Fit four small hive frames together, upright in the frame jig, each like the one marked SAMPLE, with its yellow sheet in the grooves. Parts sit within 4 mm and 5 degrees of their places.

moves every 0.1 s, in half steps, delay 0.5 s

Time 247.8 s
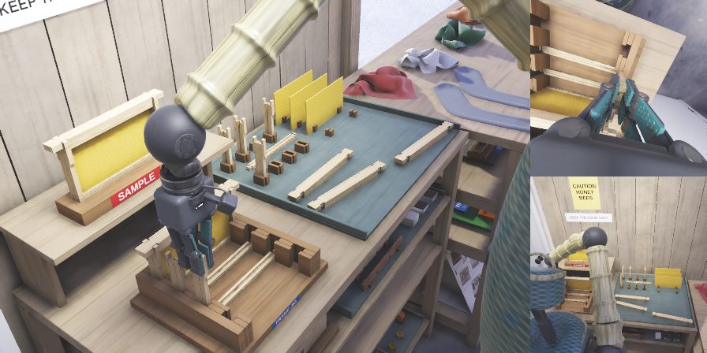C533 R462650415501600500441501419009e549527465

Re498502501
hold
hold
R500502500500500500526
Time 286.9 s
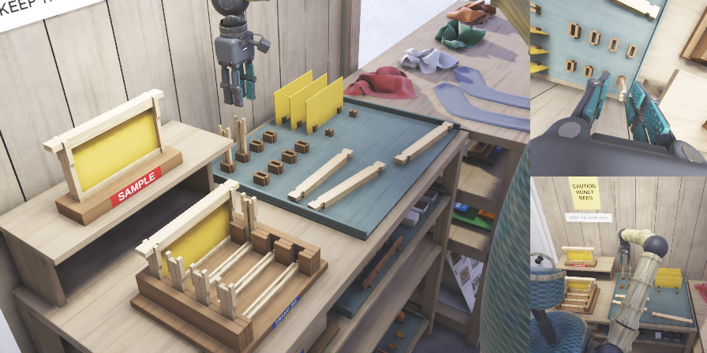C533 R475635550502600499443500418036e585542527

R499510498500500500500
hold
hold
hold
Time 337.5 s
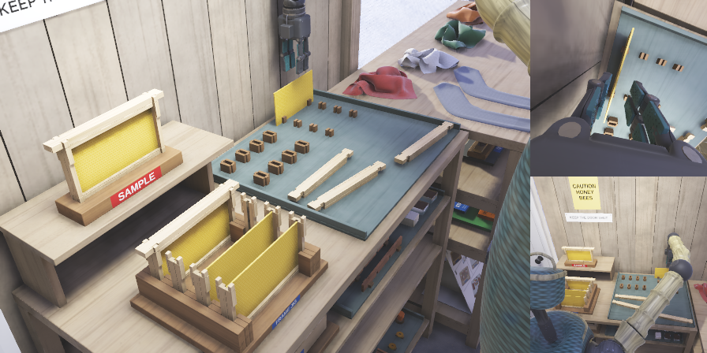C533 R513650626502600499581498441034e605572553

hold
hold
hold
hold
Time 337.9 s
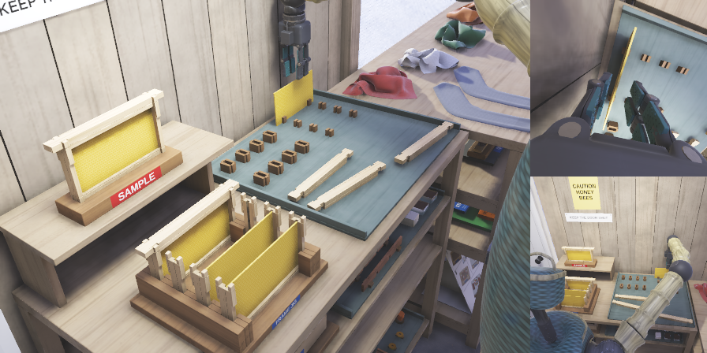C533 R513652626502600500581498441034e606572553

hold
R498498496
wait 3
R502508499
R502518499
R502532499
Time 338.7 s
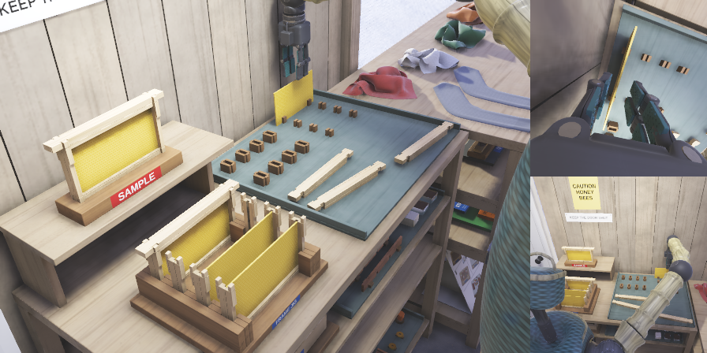C533 R513652626502600501581499441034e605572553

R500540500e501522508
R499536498
R499524498
R499510498
hold
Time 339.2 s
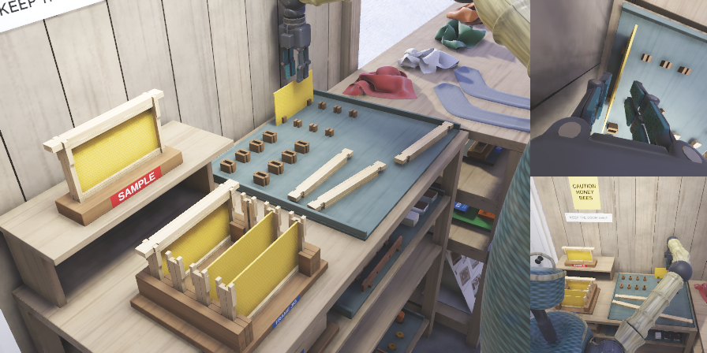C533 R513656626502600500581498441034e605574553

R499498498
R499498498500500500466
hold
hold
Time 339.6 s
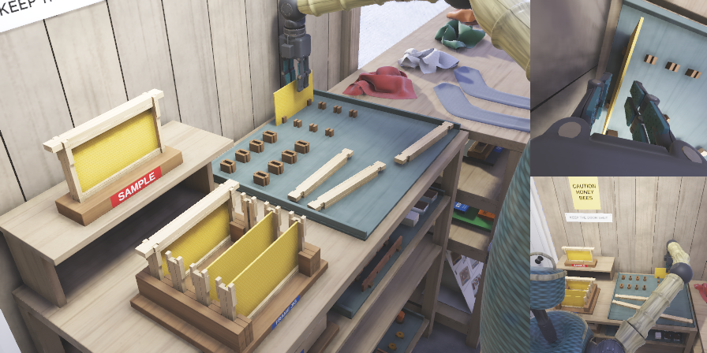C533 R513662626502600500581498441034e605577554

hold
hold
hold
hold
hold
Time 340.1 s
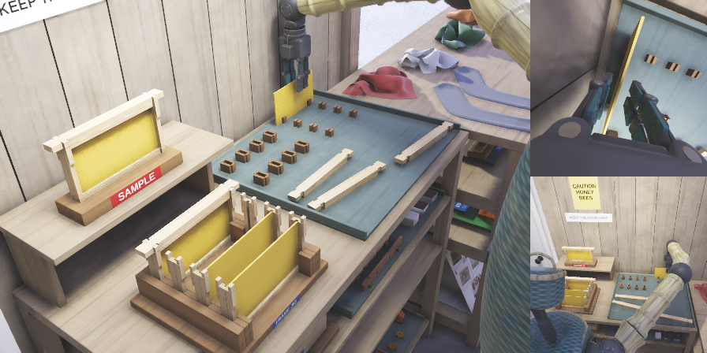C533 R513662626502600500581498441010e605577554

R502486499
R501468497
R500442496
R497422488
R495408469
R492410447e524448485
R489428422e533448485
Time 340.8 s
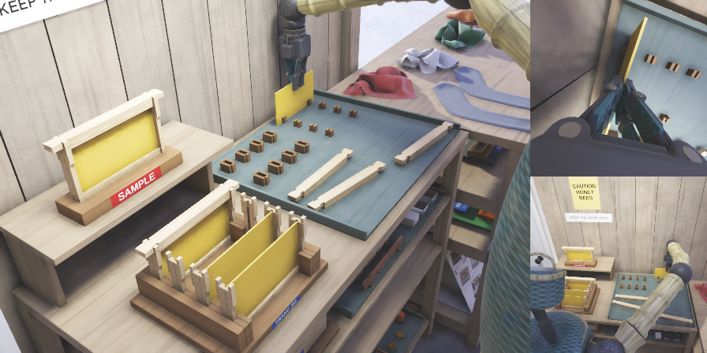C533 R513661626502600500581498441002e606575554

R486454404e532450484
R483472392e530454484
R483482387
R483486387
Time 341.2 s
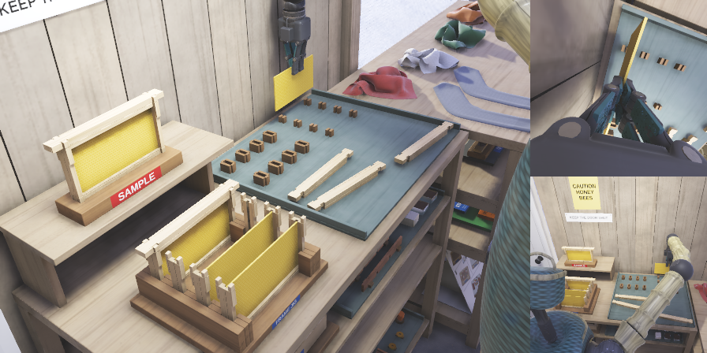C533 R513644622502600501581499441002e609565551

R483486387
R484486389
R483486387e508470483
R482486385
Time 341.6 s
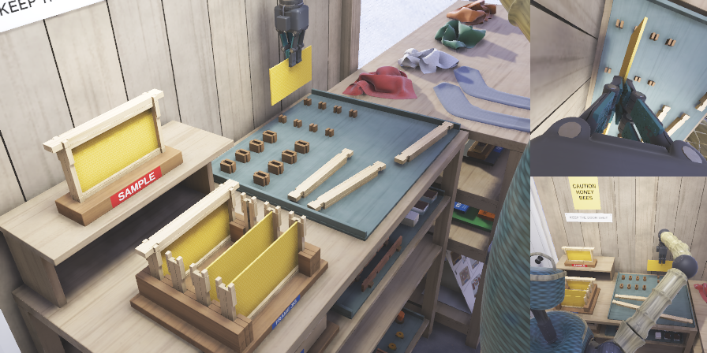C533 R510635601502600502581499441002e616555548

R483486387
R483486387
R483486387e492472477
R484486389
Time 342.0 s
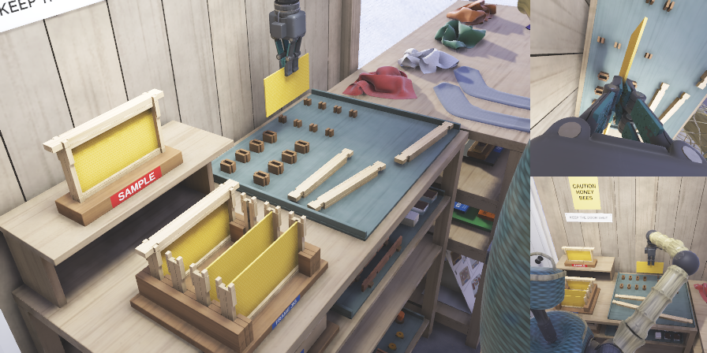C533 R506632578502600502581499441002e618546543

R483488392
R481486388
R479486387e474472472
R477486388498500501500e470476472
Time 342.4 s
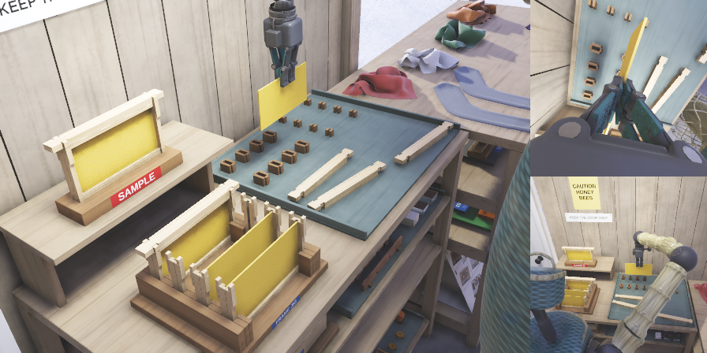C533 R503629554502600502581499441002e617539538

R475486393e466474467
R473486394e462474462
R468486392e456476460
R466486393e450478456
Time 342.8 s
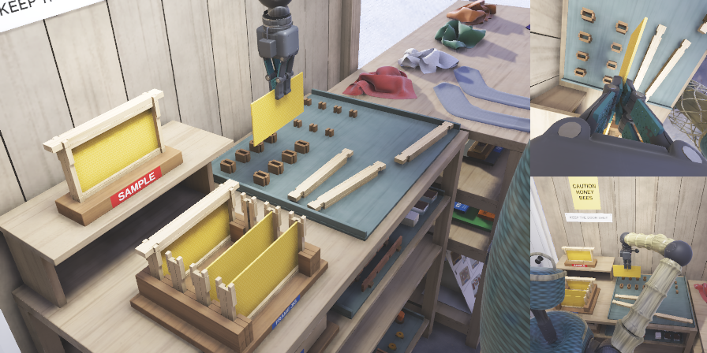C533 R499626530502600502581499441002e612532531

R464486393e449478455
R461486397e446482452
R459488398e445484450
R456488399e442486449
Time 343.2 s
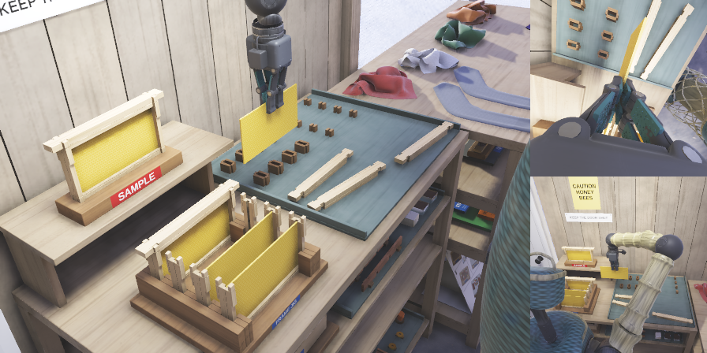C533 R494623507502600502581499441002e604526523

R454488400e441488445
R451488399e440492443
R452494401e439496442
R454502405e440500443
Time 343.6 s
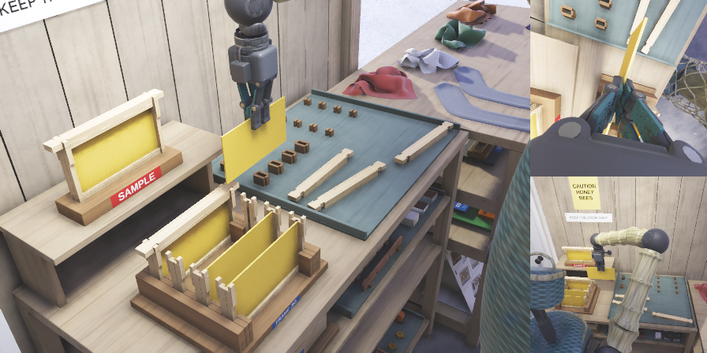C533 R486621484502600502581499441002e592521512

R459512413e443504446
R470526437e455510463
R484538463e468514481
R494536487e481512495
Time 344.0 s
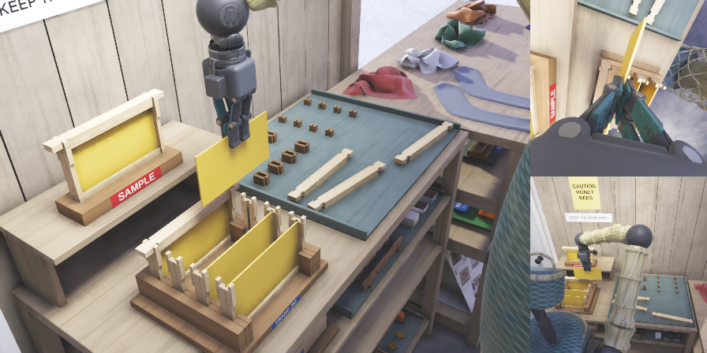C533 R476618463502600502581499441002e579519499

R500526500
R501514502
R502506499
hold
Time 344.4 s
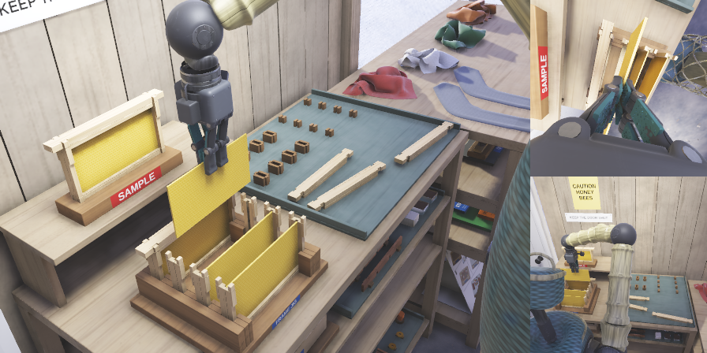C533 R468622446502600502581499441002e569521490

R500500500
hold
hold
hold
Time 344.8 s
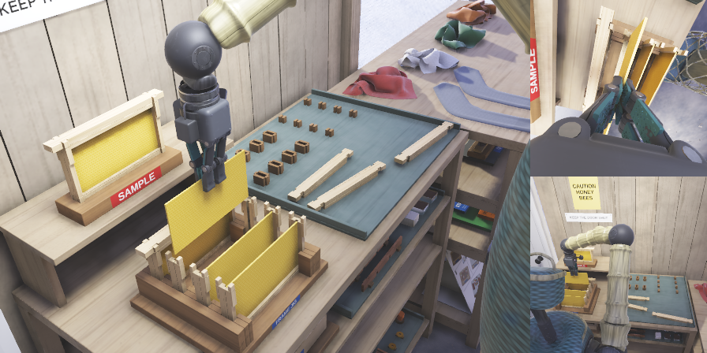C533 R468627446502600501581499441002e568522490

hold
hold
R501500502
hold
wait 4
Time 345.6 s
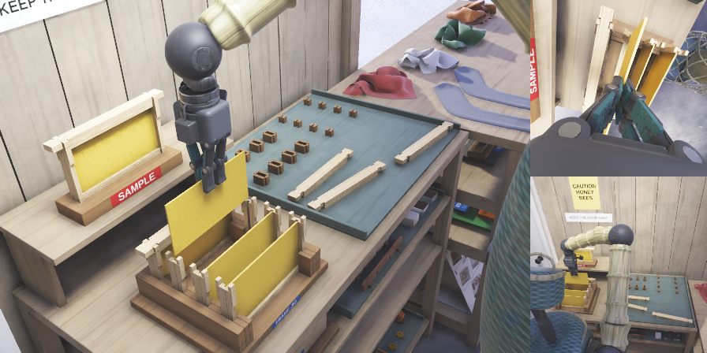C533 R468628446502600502581500441002e568522490

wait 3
R501502497
R501504497
R499508498
R499512498
R500516500
R500518500
R500516500
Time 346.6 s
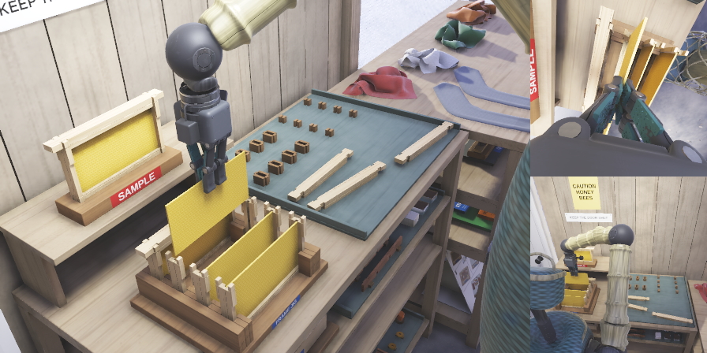C533 R468628446502600502581500441002e567522490

R500514500
hold
R499502498
hold
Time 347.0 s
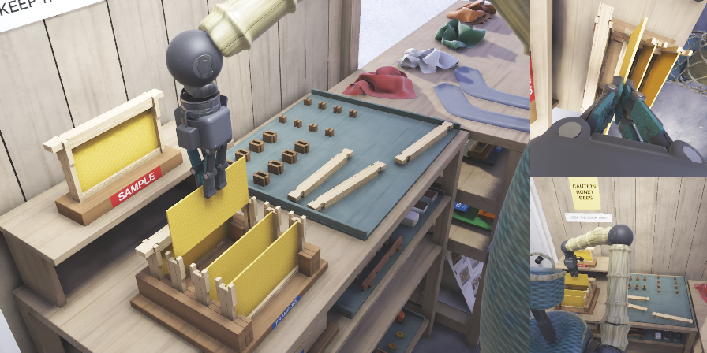C533 R468632446502600502581499441002e566523490

hold
R500500500
hold
R502502499
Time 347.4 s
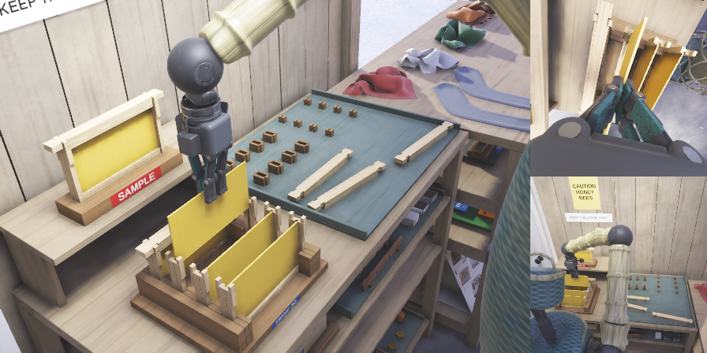C533 R468634446502600502581500441002e565524490

R502510499
R500520500
R500536500
R500550500e480520504
R500554500e478522505
R500554500e477520502
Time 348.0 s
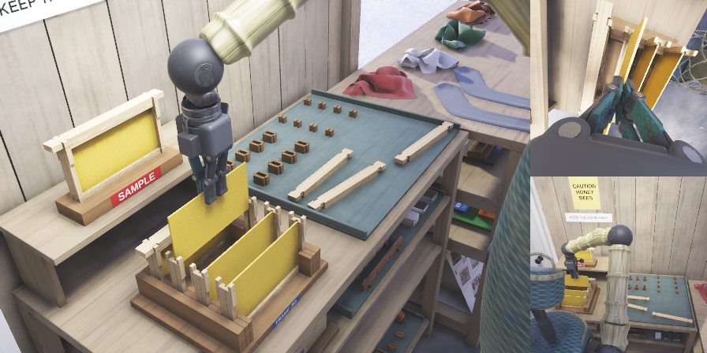C533 R468635445502600502581500441002e565524490

R500552500e478520499
R501550497e479518498
R502538499
R500526500
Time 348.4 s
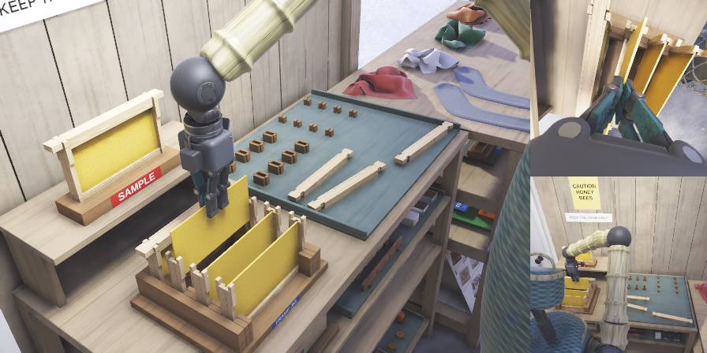C533 R468644446502600502581499441002e561528491

R500518500
R500514500
R500508500
hold
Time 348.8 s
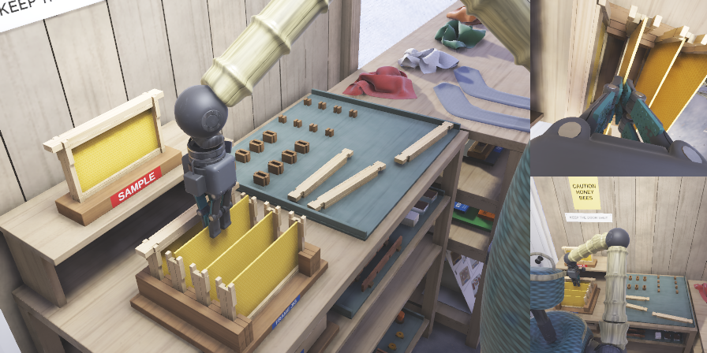C533 R468655446502600502581499441002e557531490

hold
R502504499499502498528
hold
R500504500500500500500
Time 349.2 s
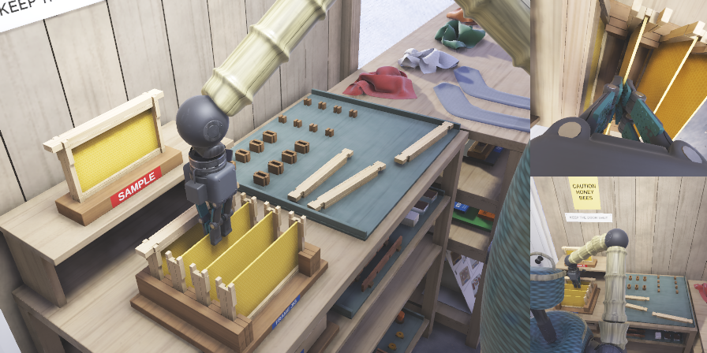C533 R468658446502600502581500441002e556532490

hold
hold
hold
R500494500
R500482500
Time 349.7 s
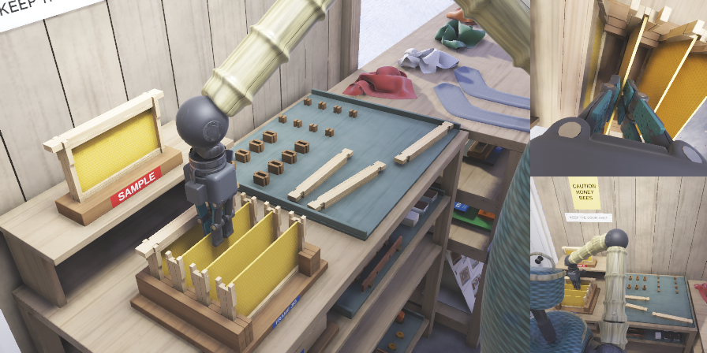C533 R468658446502600502580499440030e555533490

R506462504
R514442511
R532436527e553470527
R554452548500502500500e567472543
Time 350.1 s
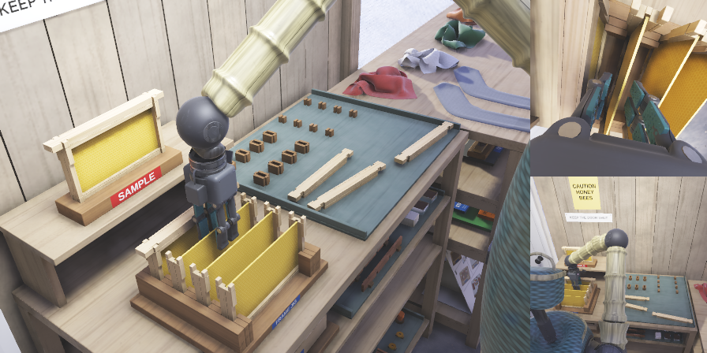C533 R468658446502600502581499441034e556532490

R568474564500502500511
R577492571499502498500
R579500570499502498500
R580504572e577490551
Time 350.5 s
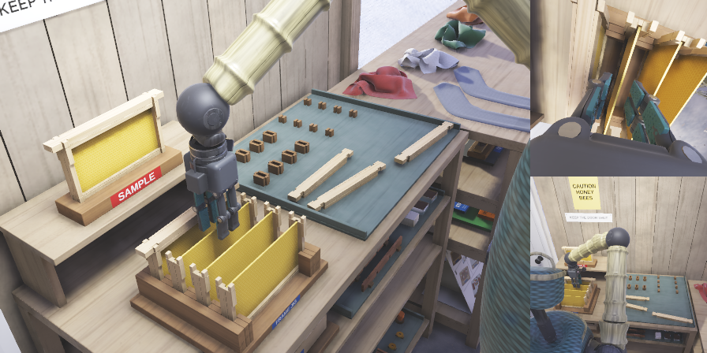C533 R470649448502600502580500441034e563527493

R580504572500502500500e577494551
R579506575502504499500e580494548
R579504575
R579504570501502497500
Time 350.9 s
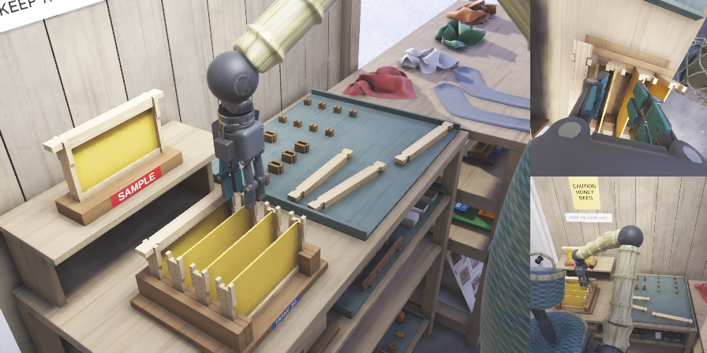C533 R485644461502600501580499439045e580522503

R579504570499502498500
R580506572e589508544
R579506575502502499500e590512541
R579504575502504499500e591512534
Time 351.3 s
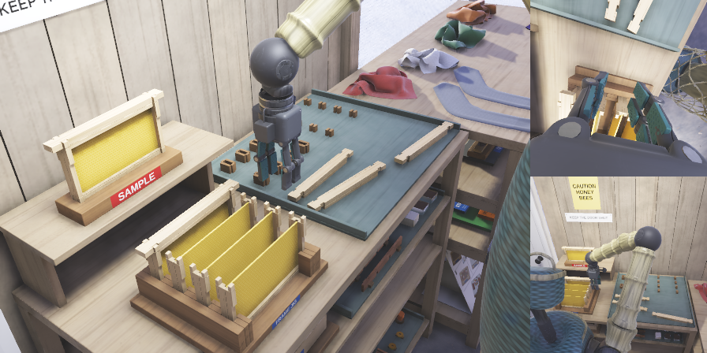C533 R502645477501600501578500438045e597521514

R578504573e595514532
R578504573e594518529
R578506573501502497500e595522526
R579504575e597524523
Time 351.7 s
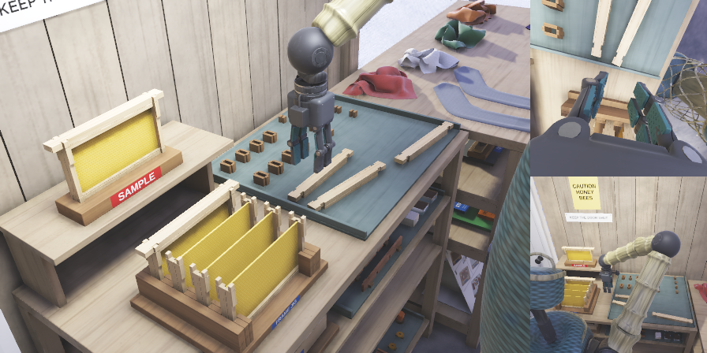C533 R519646493502600501578499437045e617522523

R578504573502502499500e598526518
R578504573502504499500e599530515
R579504575e598536514
R579504575e596538510
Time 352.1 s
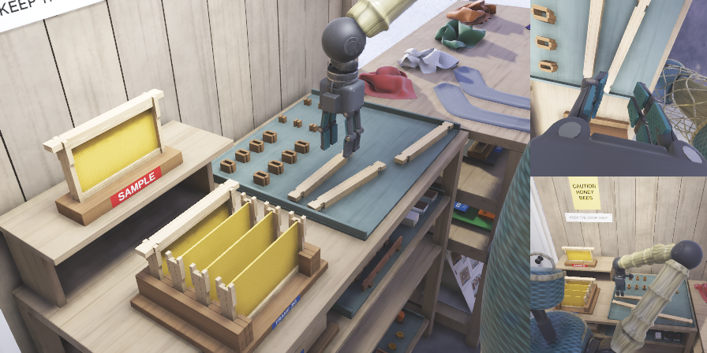C533 R536647509501600500576499436045e639527531

R579504575503502497500e594540505
R579504575503504497500e592542501
R564502561e576536499
R542502541
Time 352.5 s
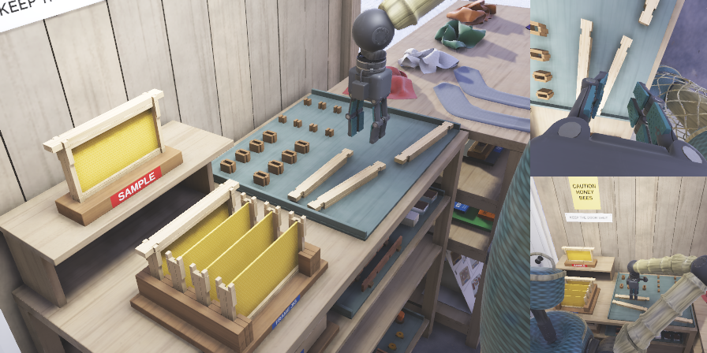C533 R554648525501600500575499434045e661534535

R525502526
R520500520
R521500517e528522503
R521502519e534546513
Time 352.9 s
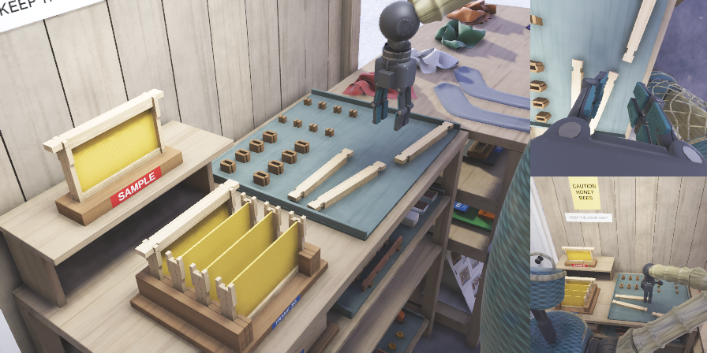C533 R571649540501600500574499433045e682544536

R520502522e552588528
R520502522500502500500e560628537
R527504525e559646535
R533506531e555648526
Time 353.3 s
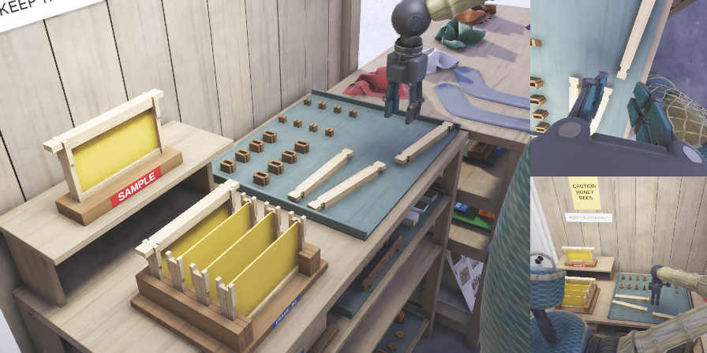C533 R577650546502600500574499432045e688548536

R534508533502502499500e545642517
R533508531e534626509
R539516533e531628502
R545526542501502497500
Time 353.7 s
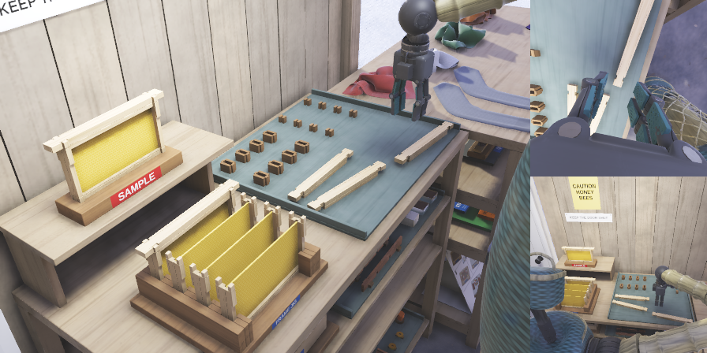C533 R581650550502600500573499432045e700573543

R549534546e526624489
R538542536e524584485
R527550521501502497500e518548486
R512542508e509520491
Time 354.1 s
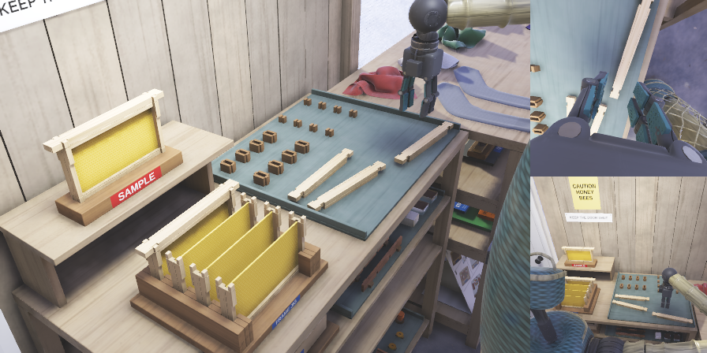C533 R589652558501600500573499432045e709604545

R500526500e505500496
R498516496e505494498
R498504496
R498502496
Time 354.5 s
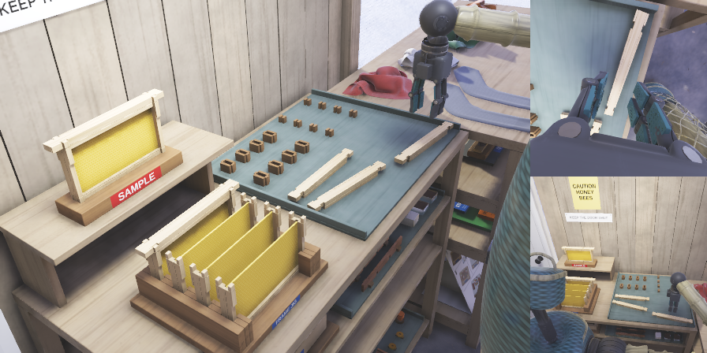C533 R598661566502600500572499431045e713624542

hold
hold
hold
hold
